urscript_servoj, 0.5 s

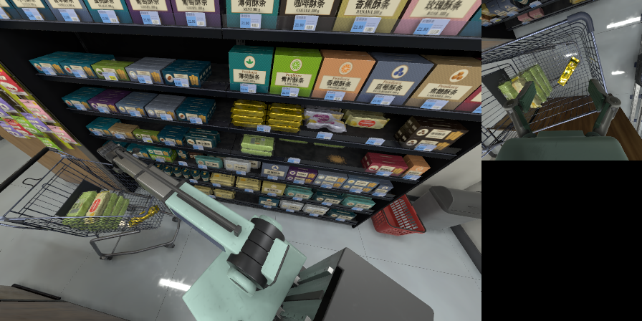R joints -10 89 148 146 -5 -78 -100, 839 113 914, 20 -6 -98, -92 -35 -17, 90. Torso joints 663. Base. Camera 8 112 1651, 45 -49 -75, -74 -67 0
servoj([-0.1695, 1.5492, 0.148, 0.146, -0.0956, -1.3611, -1.7454])
rq_move(15)
set_torso([0.663])
set_base([0.000, 0.000, 0.0000])

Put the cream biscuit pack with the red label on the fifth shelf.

servoj([-0.2574, 1.4972, 0.203, 0.202, -0.0278, -1.3434, -1.8790])
set_base([0.000, 0.000, 0.0001])
